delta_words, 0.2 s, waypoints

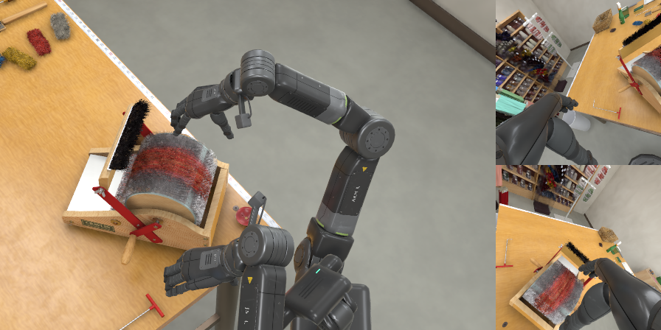R -28 1132 805, 0 100 0, -100 0 8, 96, tips 15 -12 123, 21 106 124, 4 106 125, -13 107 122, -28 104 102. L -15 1129 462, 0 100 0, 100 0 -7, 96, tips 15 12 123, 21 -106 124, 4 -106 125, -13 -107 122, -28 -104 102. Camera 1541, 5 84 54, 100 -6 0

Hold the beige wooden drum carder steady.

R down 1 tipaway 0 L right 0 tipaway 0
